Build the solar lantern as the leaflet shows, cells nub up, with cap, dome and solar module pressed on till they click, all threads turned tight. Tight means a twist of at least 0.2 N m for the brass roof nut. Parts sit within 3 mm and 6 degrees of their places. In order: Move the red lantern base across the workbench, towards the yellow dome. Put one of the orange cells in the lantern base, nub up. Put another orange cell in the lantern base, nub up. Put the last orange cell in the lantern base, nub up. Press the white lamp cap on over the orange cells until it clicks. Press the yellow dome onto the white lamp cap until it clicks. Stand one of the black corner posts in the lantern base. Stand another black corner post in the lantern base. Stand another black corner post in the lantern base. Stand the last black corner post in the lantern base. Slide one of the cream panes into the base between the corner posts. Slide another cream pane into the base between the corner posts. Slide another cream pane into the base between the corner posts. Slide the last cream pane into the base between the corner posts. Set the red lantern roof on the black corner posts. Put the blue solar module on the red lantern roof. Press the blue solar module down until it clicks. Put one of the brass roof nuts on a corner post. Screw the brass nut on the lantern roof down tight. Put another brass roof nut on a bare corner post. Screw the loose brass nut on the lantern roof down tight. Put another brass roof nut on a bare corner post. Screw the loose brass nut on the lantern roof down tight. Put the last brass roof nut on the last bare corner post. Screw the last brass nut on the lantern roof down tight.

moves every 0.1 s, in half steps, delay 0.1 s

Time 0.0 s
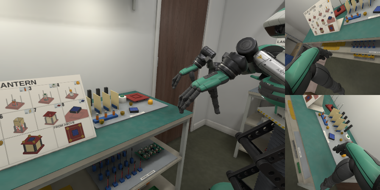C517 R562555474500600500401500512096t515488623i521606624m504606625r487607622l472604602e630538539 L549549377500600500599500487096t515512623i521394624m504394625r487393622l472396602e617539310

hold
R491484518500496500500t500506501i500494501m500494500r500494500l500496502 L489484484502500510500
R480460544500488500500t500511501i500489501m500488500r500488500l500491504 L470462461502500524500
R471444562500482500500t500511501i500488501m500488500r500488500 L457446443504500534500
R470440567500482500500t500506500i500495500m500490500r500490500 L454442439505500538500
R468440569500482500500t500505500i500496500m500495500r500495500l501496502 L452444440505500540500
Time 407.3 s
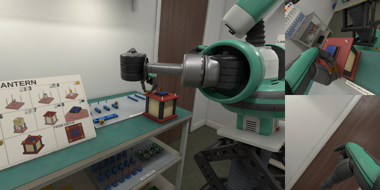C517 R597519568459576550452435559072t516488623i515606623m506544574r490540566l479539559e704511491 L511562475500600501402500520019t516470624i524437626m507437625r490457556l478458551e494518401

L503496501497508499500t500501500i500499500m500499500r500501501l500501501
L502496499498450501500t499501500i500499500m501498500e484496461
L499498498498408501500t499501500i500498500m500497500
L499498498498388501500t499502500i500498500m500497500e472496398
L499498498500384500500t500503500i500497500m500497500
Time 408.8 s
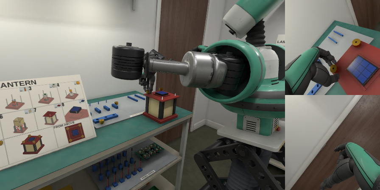C517 R597519568459576550452435559072t516488623i515606623m506544574r490540566l479539559e704511491 L511562475501600499555499417030t515476624i524431626m507431625r490460565l478461557e489511375

L501500502499386503500t500496500i500505500m500504500l501500502
L500500500498384504500t500495500i500506500m500505500
L500498500498398504500t500495500i499506500m500505500e525482597
L500498500497444502500t500495500i499506500m500505500
L500496500498498501500t500500499i500502500m500501500e504482507
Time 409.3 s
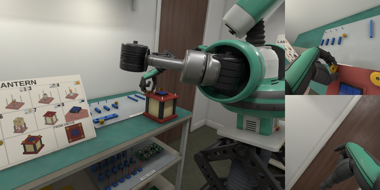C517 R597519569459576550452435559072t516488623i515606623m506544574r490540566l479539559e704511491 L511562476500600500599500487021t515472625i524437626m507435626r490460566l479461559e493508397

L501500497500556500500t501494498i500503498m499503498r500500499e488490452
L501500497500596500500t501489497i499505498m499505497r500500497l500500498
L501498497500612500500t501485496i499507497m499507497
L499498498503614501500t500486496m500506498r500500497l500500497
L500496500503612501500i499508498r500500497
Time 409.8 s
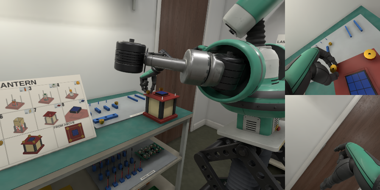C517 R597519568459576550452435559072t516488623i515606623m506544574r490540566l479539559e704511491 L512562475500600499570499428018t516469624i524437625m506436625r490460564l479460557e490508383

L500496500502610499500m500506498r500500497l501499498
L498496501503604498500r500500497l501499498
L498496501503598498500r500500497l500499498
L498496501504596500500
L498496501502596499500r500499497l500500498e497510527
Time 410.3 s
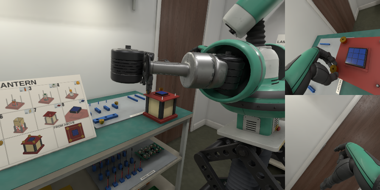C517 R597519568459576550452435559072t516488623i515606623m506544574r490540566l479539559e704511491 L511562475499600499474499403018t515470624i524438625m506436625r490460559l479459554e489514369

L498496501502598499500
L499496503502606499500l500499498
L499496503502612499500
L501496502499614498500r499499499l500499499e512508602
L501496502499616498500
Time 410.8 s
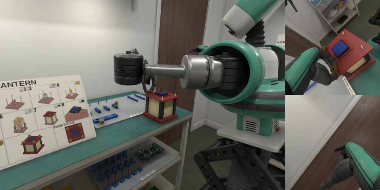C517 R597519568459576550452435559072t516488623i515606623m506544574r490540566l479539559e704512491 L511562475499600500406499465018t516470624i524437626m506436625r490459557l478458551e490518387

L501496502500616500500e529488608
L503496501500598500500t499487497r500498499
L503494501500556500500
L503496501497520499500
L503496501
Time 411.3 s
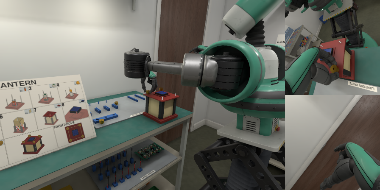C517 R597519568459576550452435559072t516488623i515606623m506544574r490540566l479539559e704511491 L511562475500600501405500530018t516470624i524437626m506437625r490457556l478458551e495517403

hold
L503496501500500500500
Lt499491497i499505498m500504498
L503496501500496500500t500497500i500502500m500501500
L503496501500484500500t500501500i500499500m500499500
L503496501500444500500t500501500i500498500m500498500e481496453
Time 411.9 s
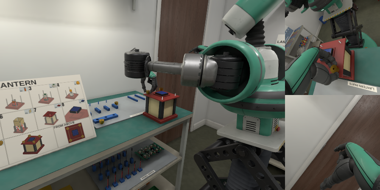C517 R597519568459576550452435559072t516488623i515606623m506544574r490540566l479539559e704511491 L511562475500600500403500526020t516472625i525437626m506436625r490457555l478458551e495517403

L500498500500406500500t500501500i500498500m500497500
L499498498500388500500t500501500i500497500m500497500
L500500496499386498500t500503500i500496500m500497500e480494391
L501498497502386499500t500503499i500497500
L500498500502388499500t500502500i500497500r500501502l500501501
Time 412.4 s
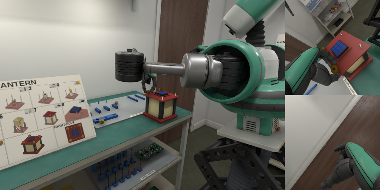C517 R597519568459576550452435559072t516488623i515606623m506544574r490540566l479539559e704511491 L511562475499600499422499437028t515475625i525432626m506432625r490457555l478458551e489515379

L500498500502396499500i499499500r500502504l501502503e500480430
L502500499502402499500t500499500r500503505l501503504
L502500499500406500500r500501506l501501505
L502500499500410500500l500501504
L500502500500408500500r500500502
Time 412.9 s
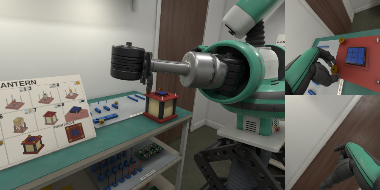C517 R597519568459576550452435559072t516488623i515606623m506544574r490540566l479539559e704512491 L511562475500600499500499400029t516475625i524431626m506432625r490459563l479461557e490510368

L500502500498400501500r500500502l500500502e498498536
L500500500498394501500r500500502
L500500500498388501500r500500502l500500502
L500500500498386504500t499497500i500504500m501502500r500500502e510486603
L500500500498384504500t499495500i500506500m501504500
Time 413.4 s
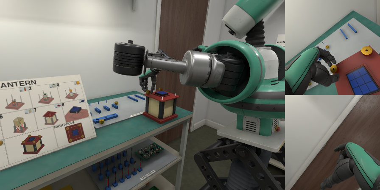C517 R597519568459576550452435559072t516488623i515606623m506544574r490540566l479539559e704512491 L511562475501600501582499443028t515474625i524432626m506432625r490459565l478461560e490509384

L500500500497392502500t500495500i500506500m500504500e525494604
L500500500497436502500t500495500i500507500m500505500
L502500499497488502500t500499500i500502500m500501500
L501500497498546501500t501494499i499503499m500503499r500500499l501500499
L501500497500590500500t502488497i499505498m500505498r500500497l501500497e481502421
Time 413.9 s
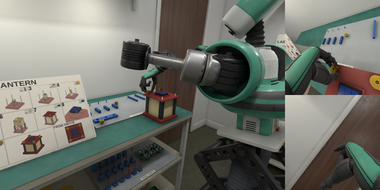C517 R597519568459576550452435559072t516488623i515606623m506544574r490540566l479539559e704512491 L511562476500600500598500482021t515471625i524437626m507435626r490459566l478461560e493508397

L499500498500610500500t501485495i499508497m499507497
L499500498500614500500r500500497l501500497e486510394
L499498498502614499500t500485495i498509497m500508497r500500497l501499497
L499498498502612499500
L498498501502606499500r500500497l500500498
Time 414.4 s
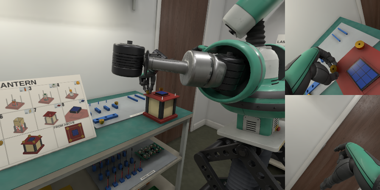C517 R597519568459576550452435559072t516488623i515606623m506544574r490540566l479539559e704511491 L512562475500600499530499405018t515470624i524438625m506436625r490459561l479460555e489511371

L498496501503598498500r500500497l500500498
L498496501503596498500e499510498
L498496501502596499500i499508498m500507498r500499497l500499498
L498496501502598499500
L498496501502604499500
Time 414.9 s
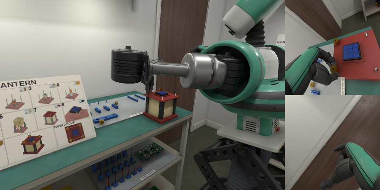C517 R597519568459576550452435559072t516488623i515606623m506544574r490540566l479539559e704512491 L511562475499600499446498416018t516470624i524438626m507437625r490459557l479460552e489515373

L499496503502612499500r499499499l500499499e504512581
L499496503502616499500
L501496502501616497500
L501498502499616498500e528500606
L502498503500604500500t499489497i499506498m500505498r500499499
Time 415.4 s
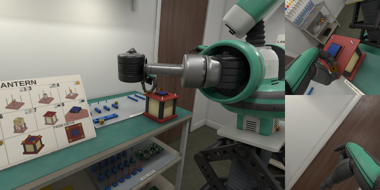C517 R597519568459576550452435559072t516488623i515606623m506544574r490540566l479539559e704511491 L511562475500600500400500492018t516470624i524438626m507437625r490458556l478459551e491518391

L504496502500560500500t500497499i500502499m500501499r500499500
L503498501497508499500t500501500i500499500m500499500r500501500
L500498500498450501500t499501500i500498500m500498500r500501500
L500498500500408500500t499501500i500498500m500498500e473498419
L499498498500388500500t499502500i500498500m500497500
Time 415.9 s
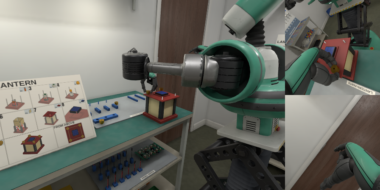C517 R597519568459576550452435559072t516488623i515606623m506544574r490540566l479539559e704511491 L511562476499600500400499504022t516472625i525435626m507435625r490459556l478459551e494517400

L501498497499386498500t500503500i499496500m500496500
L502498499501386497500i499497500e487488400
L502498499502386499500t500501500i500496500r500501502l500500502
L502498499502392499500i500499500r500501506l500501503
L502498499502400499500r500500505l501502506
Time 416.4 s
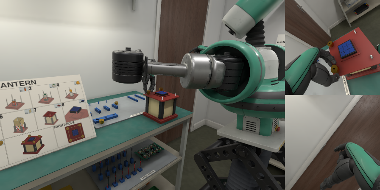C517 R597519568459576550452435559072t516488623i515606623m506544574r490540566l479539559e704511491 L511562475499600499453499412030t516475624i524431626m507431625r490460559l478459553e489514372

L502500499500406500500t499500500r500500503
L502500499500408500500r500500502l500500503
L500500500500406500500r500500502l500500502
L501500502499400503500r500500502l500500502
L500500500499394503500r500500502
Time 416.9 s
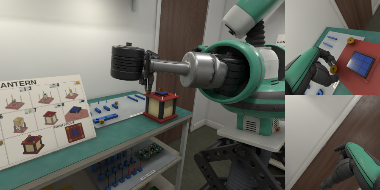C517 R597519568459576550452435559072t516488623i515606623m506544574r490540566l479539559e704511491 L511562475501600499527499404029t515475625i524431626m507431625r490459563l478460558e490511369

L500500500499388503500r500500502
L498500501498386501500t500496500i500505500m500504500r500500502
L499498503497384502500t500494500i500507500m500505500
L501498502497396502500i500507500m500505500e525484601
L502500499497440502500t500499500i500507500m500505500
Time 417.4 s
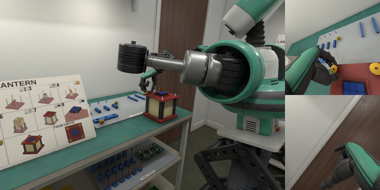C517 R597519568459576550452435559072t516488623i515606623m506544574r490540566l479539559e704511491 L511562476501600501596499472022t515472625i524436626m507434626r490459566l479461559e491510390

L501500497497492502500t501497499i499503499m499503499e505478509
L501500497498550501500t502491498i499504498m499505498r500500498l500500499
L501500497500594500500t502485496i498506497m499506497r500500497l501500497
L501498497500612500500i499508497m500506497
L501498497500616500500t500485496m500507498r500500497
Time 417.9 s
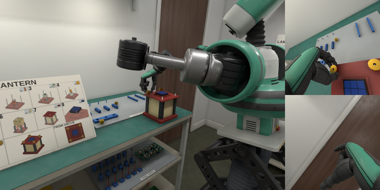C517 R597519568459576550452435559072t516488623i515606623m506544574r490540566l479539559e704511491 L511562476500600499579500438018t516470624i524438626m506436625r490460563l479461557e490508384

L499498498502614499500i499509498r500500497l500500498
L499498498502610499500l500500498
L499496498503606501500m500507497r500500497l500499498e501512455
L498498501504600500500
L498498501503596498500t500486496r500499497l500499498
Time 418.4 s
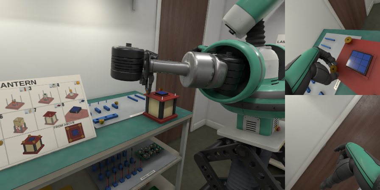C517 R597519568459576550452435559072t516488623i515606623m506544574r490540566l479539559e704511491 L512562475499600499493499400018t515470625i524439626m506436625r490460559l479460554e489512369

L498496501502596499500
L498496501502600499500e498512543
L498496501502606499500r500499498l500499498
L499496503502612499500
L499496503502616499500e512512598
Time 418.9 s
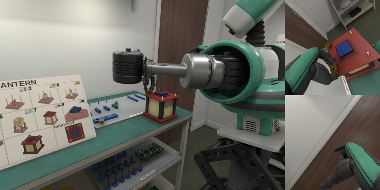C517 R598519568459576550452435559072t516488623i515606623m506544574r490540566l479539559e704511491 L511562475499600499423499436018t515470625i524438626m506437625r490458557l478459552e489515377

L499496503502618499500t499485495i498508497r499499499
L501498502502616499500e528492609
L502498503499602498500
L502496503499562498500
hold
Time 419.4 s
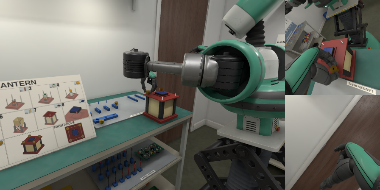C517 R597519568459576550452435559072t516488623i515606623m506544574r490540566l479539559e704511491 L511562475500600499404500526018t516470624i524438626m506437625r490458556l478458551e494516402

hold
hold
hold
L504496502501498502500t498489497i499506498m500504498
L502496503501488502500t499496499i500502499m500502499
L502496503502456499500t500501500i500499500m500499500e485496463
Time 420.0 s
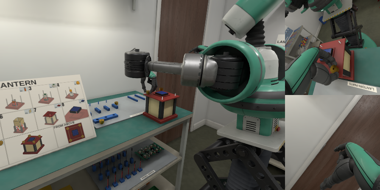C517 R597519568459576550452435559072t516488623i515606623m506544574r490540566l479539559e704511491 L511562475499600499404499528018t516470624i524438626m506437625r490458556l478458551e495516403

L502496503502420499500t500501500i500499500m500499500
L500496500502402499500t500502500i499498500m500498500
L499498498500398500500t500501500i499498500m500497500e479494406
L501498497501398497500t501503500i500496500m500496500
L502498499502398499500i500497500
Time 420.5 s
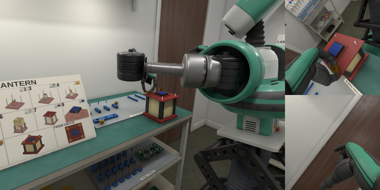C517 R597519568459576550452435559072t516488623i515606623m506544574r490540566l479539559e704511491 L511562476499600499411498455025t515474625i524434626m506434625r490458556l478458551e490515382

L502500499502400499500m500499500e498482422
L500500500502400499500t500500499i500498500r500500503l500501503
L500498500502402499500t499499500i500499500r500501503
L502500499500406500500r500502507l501502506
L502500499500408500500r500500504
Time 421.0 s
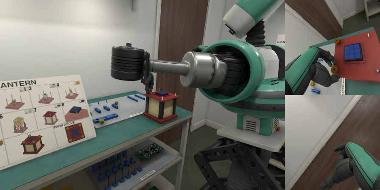C517 R597519568459576550452435559072t516488623i515606623m506544574r490540566l479539559e704511491 L511562476500600500480500402029t515475624i524431626m506432625r490458558l478459553e490510369

L500500500498408501500m500499500r500501503l500500503e500480516
L500500500498406501500r500500502l500500502
L498500501498400501500r500500502
L498500501499398503500r500500502e506480580
L500500500498398504500r500500502l501500501
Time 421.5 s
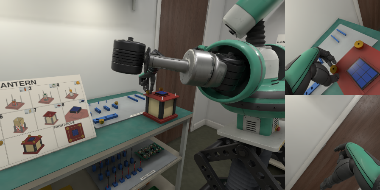C517 R597519568459576550452435559072t516488623i515606623m506544574r490540566l479539559e704511491 L512562475501600500554499416029t515475625i524431626m506431625r490459564l478460558e490507375

L500500500497398502500
L500498500497398502500e523488598
L500498500497422502500r500501501
L500498500497462502500
hold
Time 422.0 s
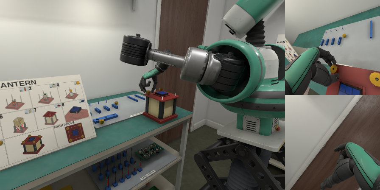C517 R598519568459576550452435559072t516488623i515606623m506544574r490540566l479539559e704511491 L511562476500600501599500489029t515475625i524431626m506431625r490460566l479460559e494504398

hold
hold
Lt500499500i500503500
Lt500494500i500507500m500504501
Lm500504501
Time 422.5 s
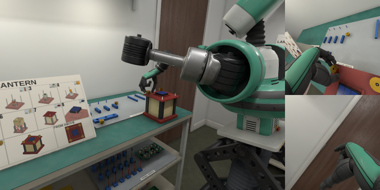C517 R597519568459576550452435559072t516488623i515606623m506544574r490540566l479539559e704511491 L511562476500600500600500490028t515474625i524432626m506431625r490460566l479460559e494504399

Lt500495500i500507499m500505500
Lt500500499i500502499m500506499
Lt500493498i499505498m500504498
Lt501483495i498509498m500507497r500499498l500500498
Lt502474491i498513496m499511495r500500497
Lt502479494i498510497m499509497r500500497l501500497
L499500498500524500500t502481494r500500497
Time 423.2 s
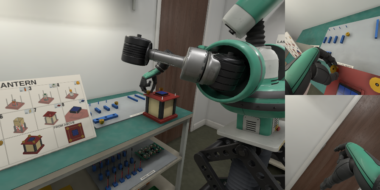C517 R597519568459576550452435559072t516488623i515606623m506544574r490540566l479539559e704511491 L511562476500600500600500490018t515469624i525438626m506436625r490460564l479460557e494504399

L499500498500554500500r500500497l501499498
L498500497502572499500m500509496r500500497l500500498
L498500497502576499500t502478492i498512496m500509496r500500497l500500498e484504426
L499500498502578499500t501476491i498513495m500510495l500500498
L499498498501576502500t501473489i498515494m500511495r500499497l500499498
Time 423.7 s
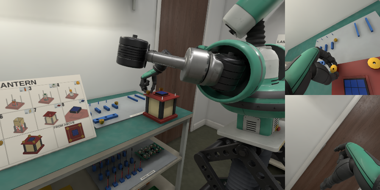C517 R598519568459576550452435559072t516488623i515606623m506544574r490540566l479539559e704511491 L511562475500600499581500441017t517469624i524438626m506437625r490460560l479460554e490505383

L499498498503552501500i497515495l500499498
L499498498502522499500
Lt500474490r500499499l500499499
hold
Lt499477491i498514495m500510496r500499499l500499499
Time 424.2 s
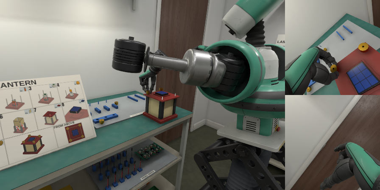C517 R598519568459576550452435559072t516488623i515606623m506544574r490540566l479539559e704511491 L511562475500600500559500420017t517469624i524438626m506437625r490459557l478459552e490507377

Lt499482494i498512496m500507497r500499499
L498498501500514500500t498482494
L498498501500540500500t499479493i498513496m500509497r499499499e500500472
L499498498502562499500t500476491i498513495m500510496
L497498499502570499500t501473490i498514495m500511496
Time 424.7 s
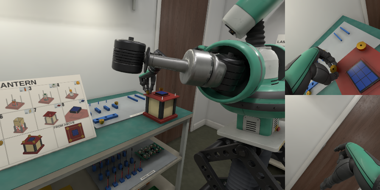C517 R598519568459576550452435559072t516488623i515606623m506544574r490540566l479539559e704511491 L511562475500600499544499410017t515470624i524438626m506437625r490458556l478458551e490508372

L497498499503572501500m500511495r500499500
L497498499503572501500
L498498501503558501500
L498496501502532499500
hold
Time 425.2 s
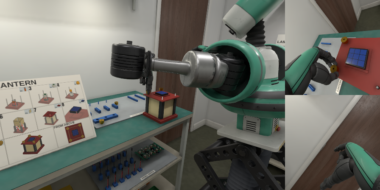C517 R598519568459576550452435559072t516488623i515606623m506544574r490540566l479539559e704511491 L511562475500600500491500400017t516469624i525439626m506437625r490457556l478458551e490510368

hold
hold
hold
L498498501500514500500e500494504
L498498501501530502500
L498496501501536502500
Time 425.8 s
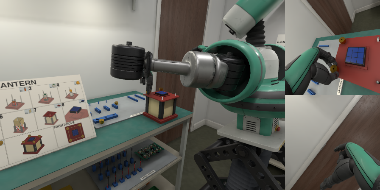C517 R598519568459576550452435559072t516488623i515606623m506544574r490540566l479539559e704511491 L511562475500600500480500402017t516469624i525438626m506437625r490457556l478458551e490510368

L498496501500536500500t499473490
L498498501500536500500
L498496501502536499500
L499496503502536499500
L499496503500536500500
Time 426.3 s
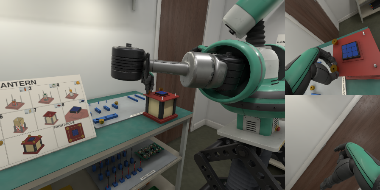C517 R598519568459576550452435559072t516488623i515606623m506544574r490540566l479539559e704511491 L511562475500600500450500413017t516469624i525438626m506437625r490457556l478458551e489513372

L500496500500536500500
L501496502500534500500
L501496502500522500500e500498516
Lt497474489i497515494m500510496
hold
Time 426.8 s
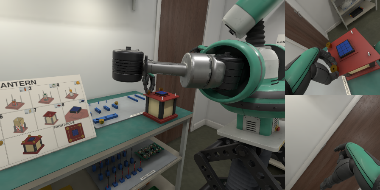C517 R597519568459576550452435559072t516488623i515606623m506544574r490540566l479539559e704511491 L511562475500600499430500428017t517469624i525438626m506437625r490457556l478458551e489514376

L500496500502502499500
hold
hold
L501496502
L501496502500502500500
L501496502500510500500
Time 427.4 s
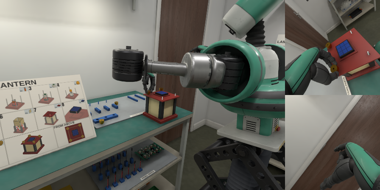C517 R597519568459576550452435559072t516488623i515606623m506544574r490540566l479539559e704511491 L511562475500600500430500429017t516469624i525438626m506437625r490457556l478458551e489514376

L501496502500522500500
L501496502500528500500
L501496502501528502500
L501496502501528502500
L501496502500528500500
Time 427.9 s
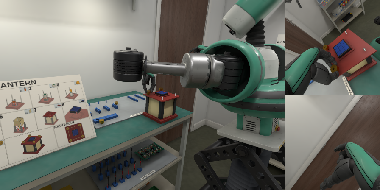C517 R597519568459576550452435559072t516488623i515606623m506544574r490540566l479539559e704511491 L511562475500600500417500444017t516469624i525438626m506437625r490457556l478458551e489515381

L503496501500518500500
L503498501500508500500t496474490
hold
hold
hold
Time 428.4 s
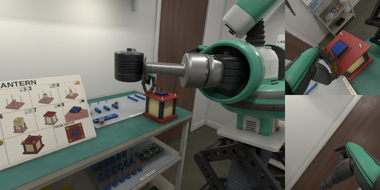C517 R597519568459576550452435559072t516488623i515606623m506544574r490540566l479539559e704511491 L511562475500600500412500452017t516469624i525438626m506437625r490457556l478458551e490515383

L500496500500510500500
L502496499500516500500e502494515
L503496501500512500500
hold
hold
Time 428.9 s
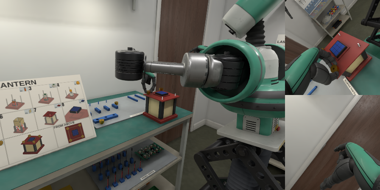C517 R597519568459576550452435559072t516488623i515606623m506544574r490540566l479539559e704511491 L511562475500600500409500459017t516469624i525438626m506437625r490457556l478458551e490515385

L502496499500502500500
L502498499500506500500
L502498499500512500500t495474489m500509496
L502496499500514500500
L502496499500510500500
hold
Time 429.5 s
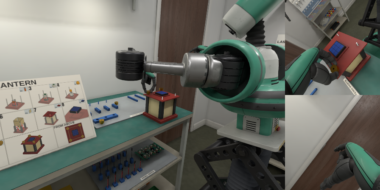C517 R597519568459576550452435559072t516488623i515606623m506544574r490540566l479539559e704511491 L511562475500600500407500464017t516469624i525438625m506437625r490457556l478458551e490515386

hold
hold
L503498501500510500500
L503498501500516500500
L503496501500512500500
